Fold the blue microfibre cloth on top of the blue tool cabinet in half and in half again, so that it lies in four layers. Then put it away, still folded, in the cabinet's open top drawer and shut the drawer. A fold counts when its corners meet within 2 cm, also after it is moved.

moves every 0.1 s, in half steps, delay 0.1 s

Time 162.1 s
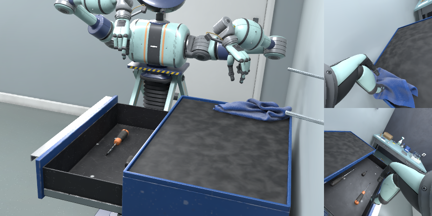C522 R471607651508600498488499401029t515517624i515577625m506544574r490540566e401568723 L580627637505600494435508576017t515476624i515430626m506456574r490460566e633602699

L467580512507468507500e462476453
L474566510505472507500e467484458
L482558507505478505500
L493550505
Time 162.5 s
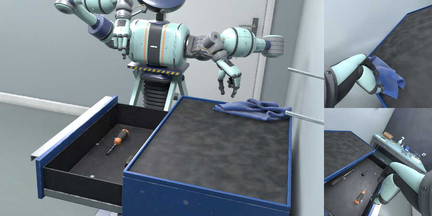C522 R471607651508600498487499401029t515517624i515577625m506544574r490540566e401568723 L575640639502600499422502562017t515476624i515430626m506456574r490460566e629600694

L497546506
L499544504
L502534502
L502516502
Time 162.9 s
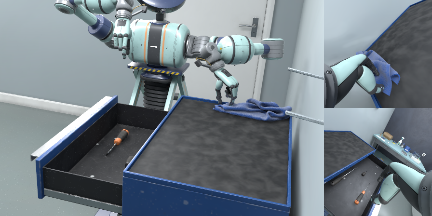C522 R472607651508600498487499401029t515517624i515577625m506544574r490540566e401568723 L574651639501600500420501560017t515476624i515430626m506456574r490460566e628602692

Li500501500
hold
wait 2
L497504504
L482502501502504502500i500500499
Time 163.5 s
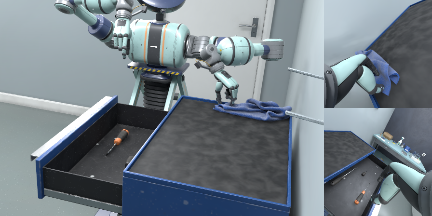C522 R471607651508600498487499401029t515517624i515577625m506544574r490540566e401568723 L574651639501600499420502560017t515476624i515431626m506456574r490460566e629603692

L464502498502508502500
L450502495502512500500
L444500494502512500500i500501500
L444500494502512502500t501497499
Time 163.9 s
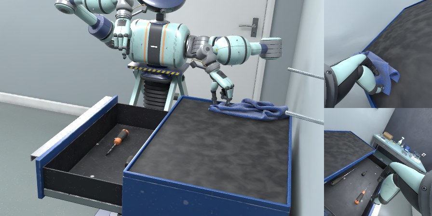C522 R472607651508600498487499401029t515517624i515577625m506544574r490540566e401568723 L568651638501600499423502564018t515475624i515430625m506456574r490460566e625600687

L444500494502512502500t501492498i501506499m500500498r500499498
L444500496502512502500t501487497i502511498m500500497r500500497
L442500496502512502500i502511498m500500497r500500497
L444500494500514500500t500494499i501506499m500500497r500500497
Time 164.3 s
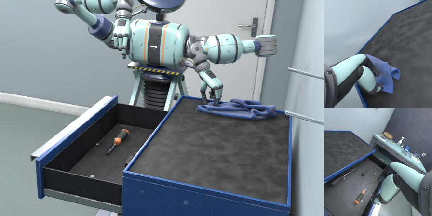C522 R472607651508600498487499401029t515517624i515577625m506544574r490540566e401568723 L556651637501600500428501570008t516468623i515434624m506456572r490459564e617596680

L444500494500514500500t500500501i500501500m500500497r500500497
L446500494500512502500t499502501i499498501m500500497r500500497
L454500496502510502500t499503501i499497501m500500497r500500497
L470500499i499497501r500499498
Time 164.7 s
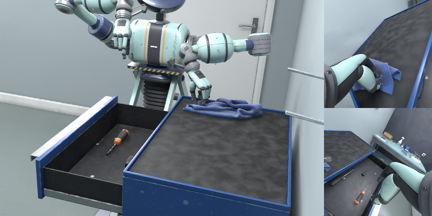C522 R471607651508600498487499401029t515517624i515577625m506544574r490540566e401568723 L545651635501600500435501576002t516464623i516439623m506456568r490460561e608594674

Lt500503501m500500501r500499500
Li500498501r500500502
Lt500502501i500498501m500500503r500500503
Lt500502501m500500503r500500503
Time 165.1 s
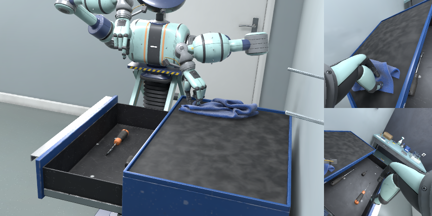C522 R471607651508600498487499401029t515517624i515577625m506544574r490540566e401568723 L541651634500600500437500578006t515467623i515437624m507456568r490459560e605593672

L502488502500500500500i500497501r500500502
L502462502t500506500i500493501m500500502r500500502
L506436501498502500500t500512500i500489501m500500502r500501503e495472507
L520414502t500514500i500489500m500500503r500501503e504458521
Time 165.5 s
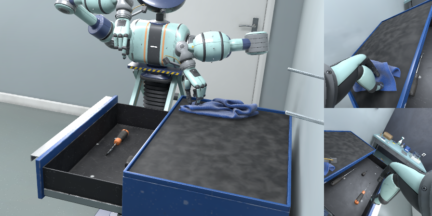C522 R471607651508600498487499401029t515517624i515577625m506544574r490540566e401568723 L541648634501600500437500578010t515470624i516434625m507456571r490459563e606592673

L536414502498508500500e523468531
L551440501500522500500t500505500m500500502r500500501e546500537
L566468496502534500500i499499500e564530542
L583482492502538500500e574550550
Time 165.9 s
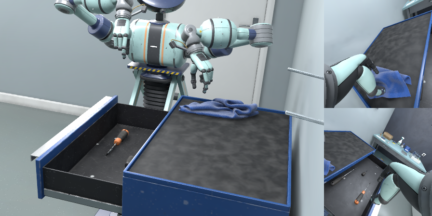C522 R471607651508600498487499401029t515517624i515577625m506544574r490540566e401569723 L549632634500600499446501584029t515483624i516423625m507456574r490460566e617589684

L591484492500538500500e573558556
L592484494500538500500e565566556
L592484494500540500500
L593484492500540500500
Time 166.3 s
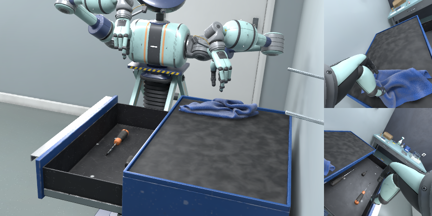C522 R471607651508600498487499401029t515517624i515577625m506544574r490540566e401568723 L568629632500600499472500596029t515484624i515423625m507456574r490460566e633604699

L593484492500538500500
L592484494500538498500
L584484495500536498500
L568486496500530500500
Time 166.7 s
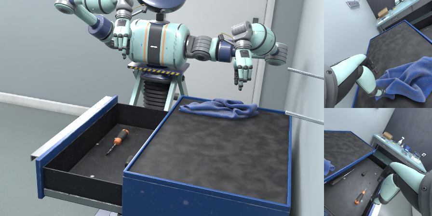C522 R472607651508600498487499401029t515517624i515577625m506544574r490540566e401568723 L585626630499600500496500600029t515484624i515423625m507456574r490460566e639613708

L549490499500522500500
L524494500
hold
hold
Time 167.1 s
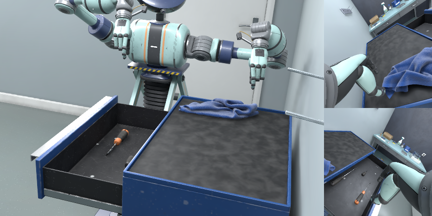C522 R472607651508600498487499401029t515517624i515577625m506544574r490540566e401568723 L596624629499600499512501599029t515484624i515423625m507456574r490460566e641618713

hold
hold
R524506500500492500500t500501500i500499500
R549516497500486500500i500498500
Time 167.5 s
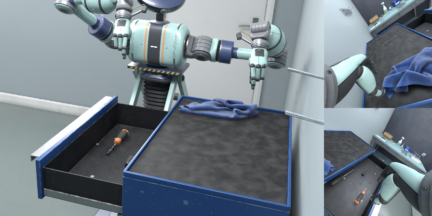C522 R472607651508600498488499401029t515517624i515577625m506544574r490540566e402569722 L596624629500600500512501599029t515484624i515423625m507456574r490460566e641618713

R572526495500478500500t501506499i501493499m500500499r500500499
R587532493498474500500t500502500i500498500m499500500r500500499
R593534492498472498500t500505500i500496500m500500499
R595534493500472498500t500499501i499502501m500500501r500500501
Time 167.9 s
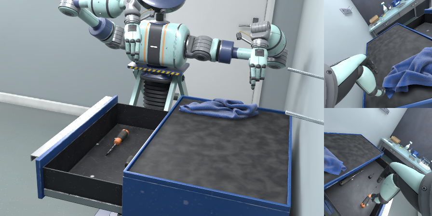C522 R485612649508600499502499400023t515520624i516573625m506544574r490540566e408570716 L596624629500600500512501599029t515484624i515423625m507456574r490460566e641618713

R591536490500472500500t500499500r500500501e554530447
R590540488498470500500m500500501e556532449
R590544488498472502500
R588546487498474502500
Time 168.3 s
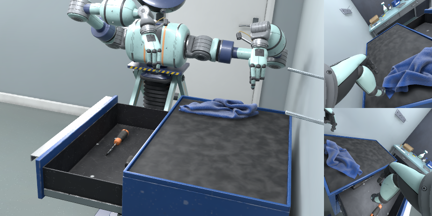C522 R505620647508600501523499403024t515520624i515575626m506543575r490540566e419574706 L596624629500600499512501599029t515484624i515423625m507456574r490460566e641617713

R586550487498476502500
R580550486498476502500
R565540489500480502500
R548528492500484502500
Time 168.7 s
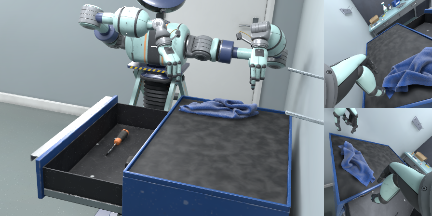C522 R524632643506600502543499410025t515519624i515575626m506543575r490540566e435582697 L596624629500600500512501599029t515484624i515423625m507456574r490460566e641617713

R525514498
R508504501
hold
hold
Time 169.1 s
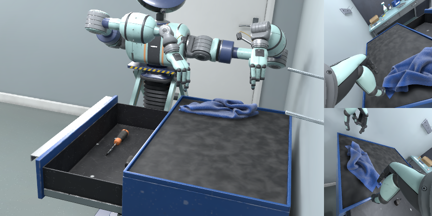C522 R529635642505600502547500412025t515519624i515575626m506543575r490540566e438584695 L596624629500600500512501599029t515484624i515423625m507456574r490460566e641617713

R508510489496500499500t500502500i500496499
R519524473492500501500t500501500e522542482
R527538460489500502500t501506500i501493499m500500499r500500499e533560475
R528544456487500502500t500501500i500499500m500500499r500500499e537560476
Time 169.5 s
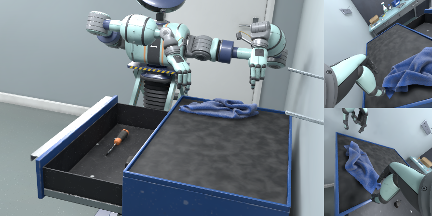C522 R531637639505600499547497412022t515520624i515572625m506543575r490540566e440587694 L596624629500600499512501599029t515484624i515423625m507456574r490460566e641617713

R522542465489500502500r500500499e530560479
R513536482t500505499i500495499m500500499e515562482
R505534495t500501500i499500500m500500501r500500501
R502532500t500502500i500498500m500500501
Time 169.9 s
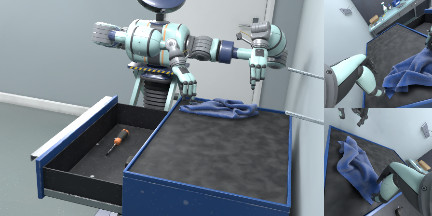C522 R535646631504600493547492412019t515523624i515570625m506543573r490540565e446597690 L596624629500600500512501599029t515484624i515423625m507456574r490460566e641617713

R502520502t500498501i500503501
hold
hold
hold
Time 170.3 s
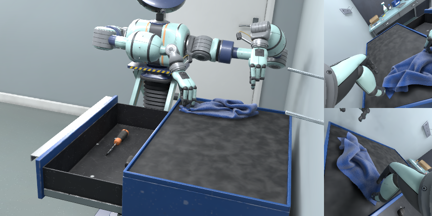C522 R536650630504600493547492412018t515523625i515569625m506543574r490540566e446600690 L596624629500600499512501599029t515484624i515423625m507456574r490460566e641617713

hold
R499502504498500500500
R499504504494500497500i499502500
R499504504
hold
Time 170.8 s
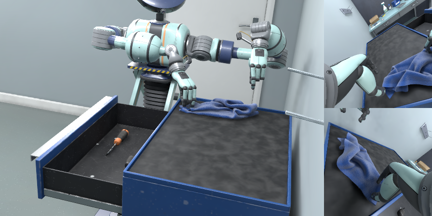C522 R535650631506599490547489413018t515523625i515570625m506543574r490540566e445600690 L596624629500600500512501599029t515484624i515423625m507456574r490460566e641617713

hold
hold
R500504502
Ri500502501
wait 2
Rt500499499
hold
Rt500502500i500498500
R502504500i500496499
R502506498t500510498i501488497m500500498r500500498
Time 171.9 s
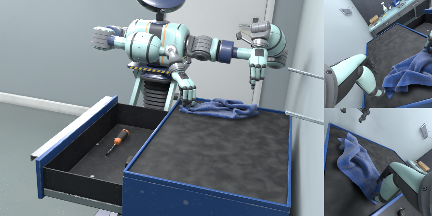C522 R536651630506599490547488413018t515524624i515569626m506543574r490540566e445600690 L596624629500600499512501599029t515484624i515423625m507456574r490460566e641617713

R503506496t501517496i502481495m500500497r500500497
R503504496t502518495i503481494m500500497
R504504499t501513496m500500497r500500497
R504504499t501510497i502490497m500500497r500500497
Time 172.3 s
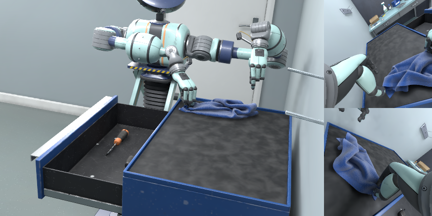C522 R536651629506599490547489412000t516536622i517556622m506543571r490540564e446601690 L596624629500600500512501599029t515484624i515423625m507456574r490460566e641617713

R504504499m500500497
R503504496t501511497i502490497m500500497r500500497
R503504496t501512496i502489496m500500497
R503506496t500513496i501488496m500500497r500501497
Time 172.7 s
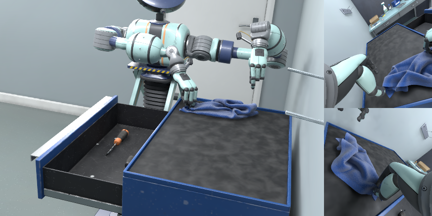C522 R537651628506599490547489412000t517537622i518554623m507543567r490540559e447601689 L596624629500600499512501599029t515484624i515423625m507456574r490460566e641617713

Rm500500497
Rt500514495i501488495r500501498
R500506502t501515495i502487495m500501498r500501498
R500506502
R500498502500500500500m500501499r500501499
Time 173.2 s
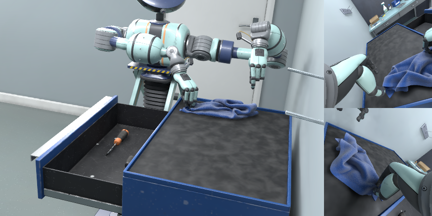C522 R537651627506599490547488413000t516536623i517554623m507544564r490542557e448601689 L596624629500600499512501599029t515484624i515423625m507456574r490460566e641617713

R499484504t501516495m500501499r500501499
R497468504i502486494
R494454509
R491448515t502516494i503485494
